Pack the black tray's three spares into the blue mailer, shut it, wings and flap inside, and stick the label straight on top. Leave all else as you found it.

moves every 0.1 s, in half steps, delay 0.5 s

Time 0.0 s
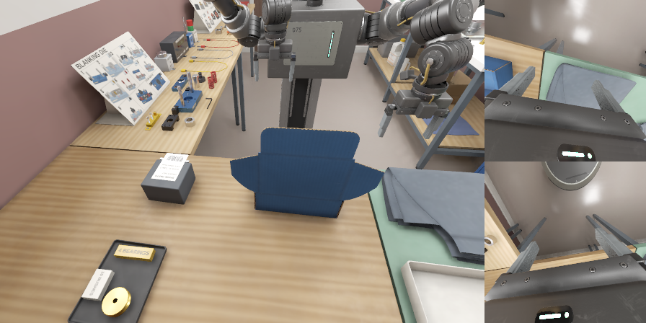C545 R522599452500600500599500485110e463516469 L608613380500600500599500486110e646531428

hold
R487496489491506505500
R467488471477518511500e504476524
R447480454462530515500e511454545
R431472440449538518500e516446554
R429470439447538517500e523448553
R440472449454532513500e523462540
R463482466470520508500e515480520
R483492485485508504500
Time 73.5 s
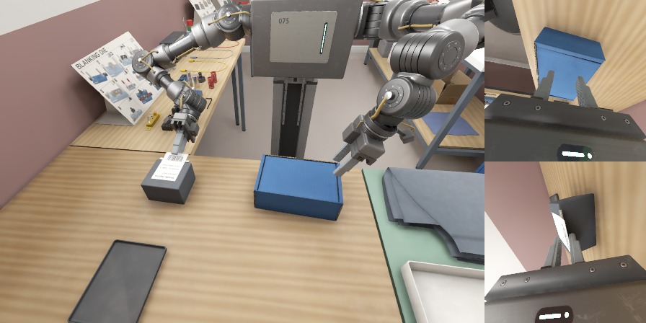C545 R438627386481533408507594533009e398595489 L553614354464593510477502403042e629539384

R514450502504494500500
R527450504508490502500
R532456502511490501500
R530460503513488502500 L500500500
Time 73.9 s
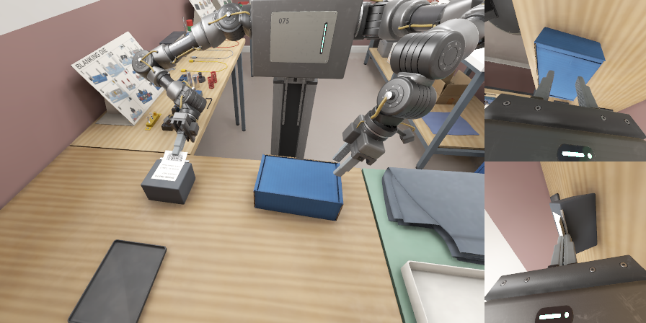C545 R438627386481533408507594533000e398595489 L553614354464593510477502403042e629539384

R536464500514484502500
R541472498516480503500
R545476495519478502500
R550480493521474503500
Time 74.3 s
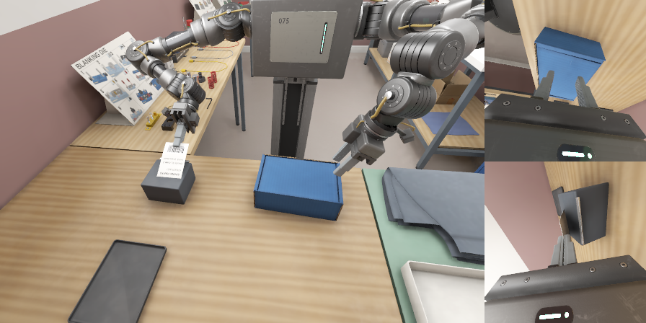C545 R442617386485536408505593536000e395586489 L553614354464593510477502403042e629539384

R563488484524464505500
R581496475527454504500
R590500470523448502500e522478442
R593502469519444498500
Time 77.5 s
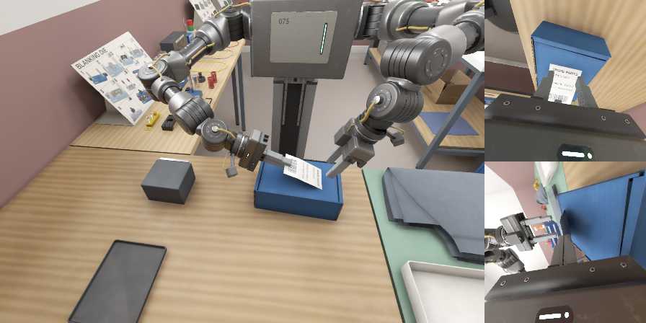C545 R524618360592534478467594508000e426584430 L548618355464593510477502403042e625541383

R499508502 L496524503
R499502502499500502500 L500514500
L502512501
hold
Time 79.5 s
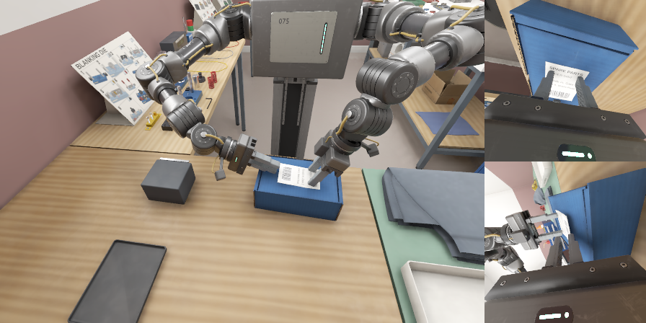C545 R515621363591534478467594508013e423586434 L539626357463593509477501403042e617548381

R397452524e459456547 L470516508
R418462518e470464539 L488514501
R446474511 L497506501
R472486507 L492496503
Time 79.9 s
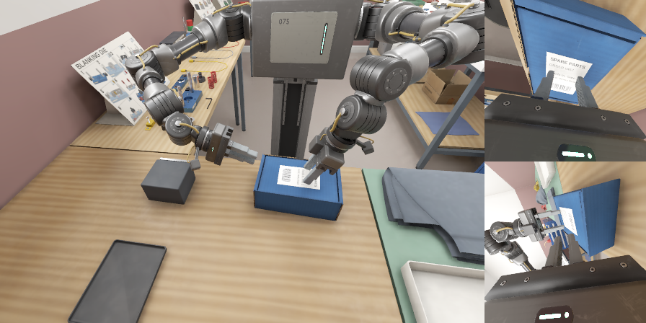C545 R499613366591534478467594508013e414580442 L535625358464593510477502403042e614546381

L480486504500500500500
R498500499 L461486508
L449494513
L457510510
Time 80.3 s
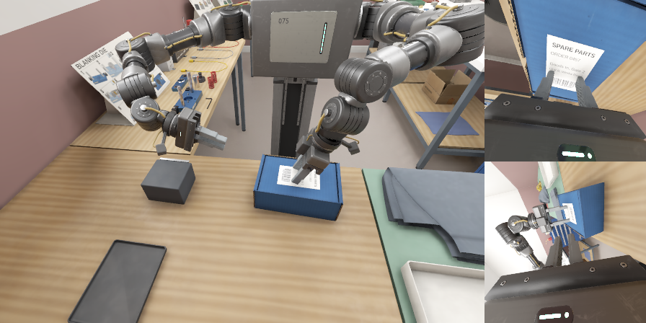C545 R480604371591534478467594508013e405572452 L529626359464593510477502403042e608547381

L472518507
L490514502
hold
hold
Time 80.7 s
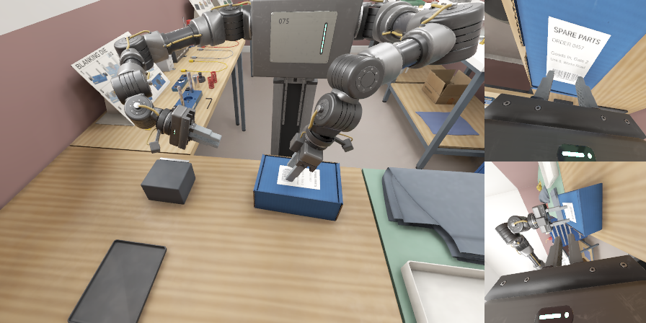C545 R477603371592534479467594508013e404570454 L523624360464593510477502403042e604546382

hold
R500500500500500500540 L504480500500500500537
R500500500500500500540 L511456501
R500500500500500500540 L535434501
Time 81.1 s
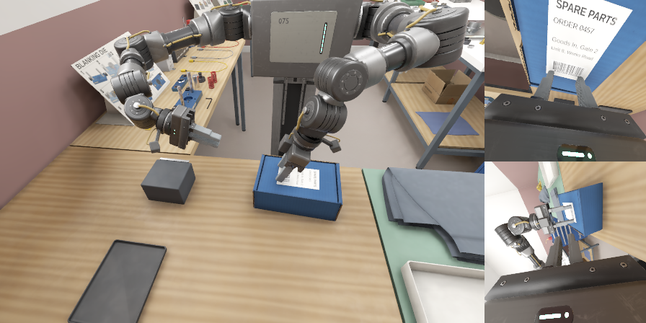C545 R477603371592534479467594508013e404570453 L518626362464593510477501403042e598548382

R502498501500500500540 L565432503
R504498502500500500540 L594438503e589454505
R502500501500500500536 L612448503e608458510
R500500500 L620454505
R500500500 L620454505
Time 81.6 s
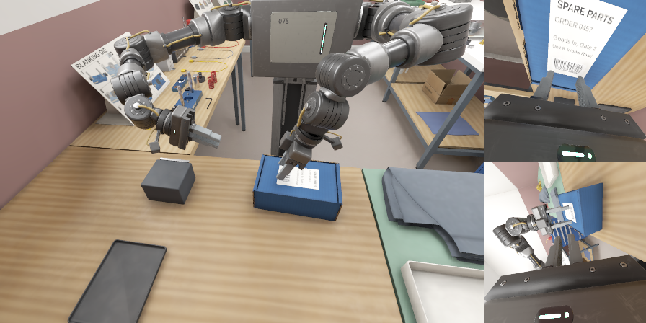C545 R477603371592534479467594508015e404570454 L519622361464593509477501403051e600546382

L617456506
L612458503
L589468503
L564476502
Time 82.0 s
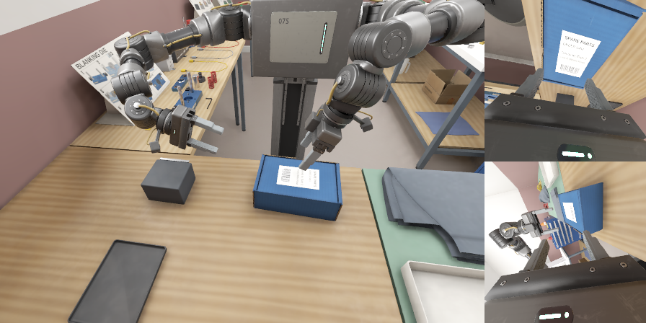C545 R478603371592534479467594508073e404571454 L536610362463593509477501403079e617537383

L534488503
hold
hold
hold
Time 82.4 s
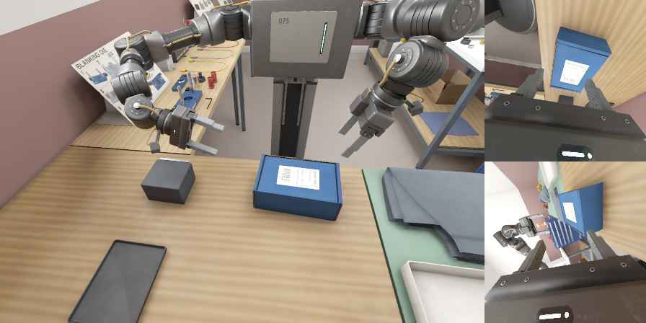C545 R477603371592534479467594508080e404570454 L560601363463593509477501403079e639532388

hold
hold
hold
hold
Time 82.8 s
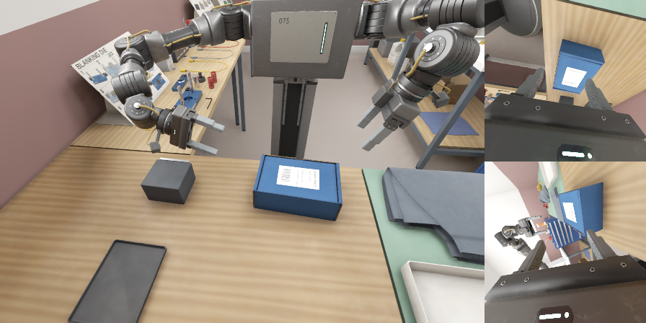C545 R478603371592534479467594508080e404570454 L568598363463593509477501403079e646531391

hold
hold
R502498501
hold
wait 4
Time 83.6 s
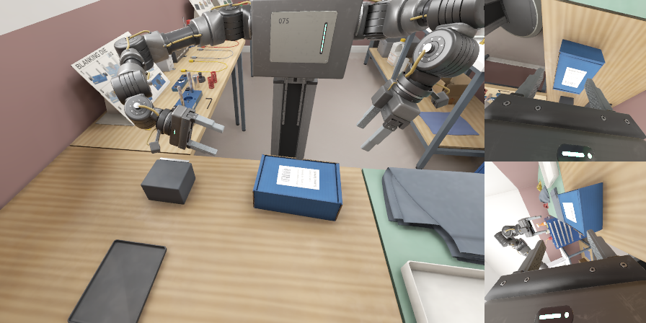C545 R477603371592534479467594508080e404570453 L568598363464593510477501403079e646531391

hold
hold
hold
hold
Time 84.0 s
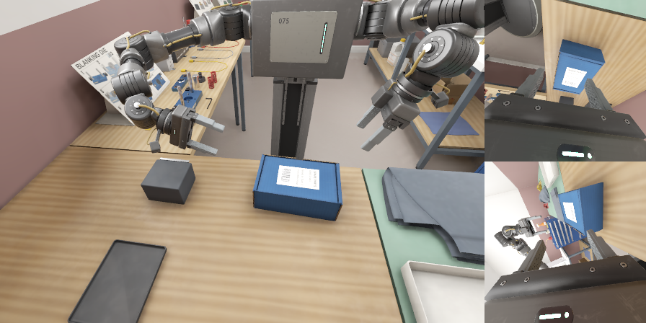C545 R478603371592534479467594508080e404570454 L568598363464593510477501403079e646531391

hold
hold
hold
hold
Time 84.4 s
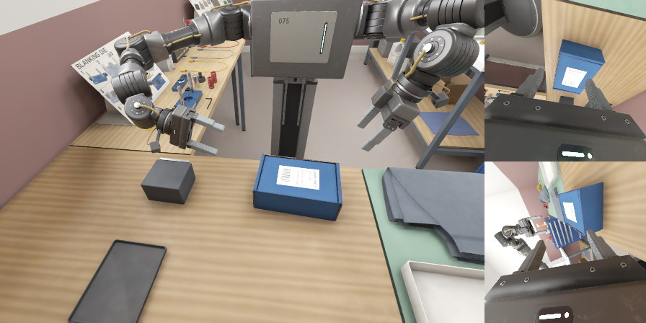C545 R478603371592534479467594508080e404570454 L568598363464593510477501403079e646531391

done
